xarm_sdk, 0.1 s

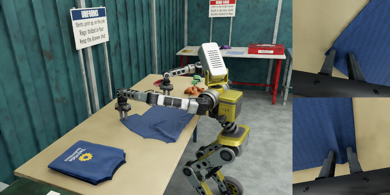R 542 -163 834, 1 0 -100, 99 16 1, 26. L 591 353 834, 0 0 -100, -99 -15 0, 27. Base. Camera -505 1481 1620, 57 -73 -37, -80 -60 -5
right.set_servo_cartesian([542.3, -162.7, 834.3, 179.6, 0.0, 99.0])
right.set_gripper_position(199)
left.set_servo_cartesian([591.5, 353.4, 834.3, -179.8, -0.1, -81.2])
left.set_gripper_position(210)
base.move(0.0, 0.0, 0.0)

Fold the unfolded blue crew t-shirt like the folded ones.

right.set_servo_cartesian([540.5, -163.3, 829.3, 179.9, 0.1, 99.0])
right.set_gripper_position(191)
left.set_servo_cartesian([589.4, 353.3, 829.3, -180.1, 0.1, -81.2])
left.set_gripper_position(192)
